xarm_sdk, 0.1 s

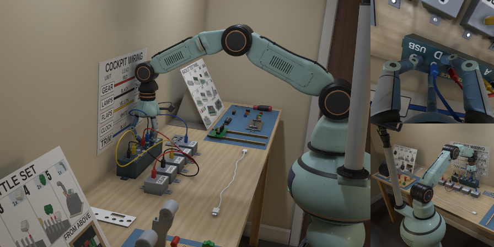R 637 -7 75, -6 0 -100, 16 99 -1, 42, tips 0 -30 146, 26 13 146, -25 13 145. Base. Camera 95 1558 636, 24 -93 -29, -96 -27 7
arm.set_servo_cartesian([636.6, -7.0, 75.1, -179.4, -3.2, 170.7])
arm.set_gripper_position(250)
arm.move_thumb(0.0, -29.7, 146.1)
arm.move_index(25.5, 12.9, 145.8)
arm.move_middle(-25.5, 12.7, 145.3)
base.move(0.0, 0.0, 0.0)

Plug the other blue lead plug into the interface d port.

arm.set_servo_cartesian([636.6, -6.9, 76.2, -179.4, -3.2, 170.7])
arm.set_gripper_position(259)
arm.move_thumb(0.0, -29.5, 146.1)
arm.move_index(25.5, 14.9, 146.8)
arm.move_middle(-26.5, 15.7, 147.3)
base.move(-0.1, 0.0, 0.0)
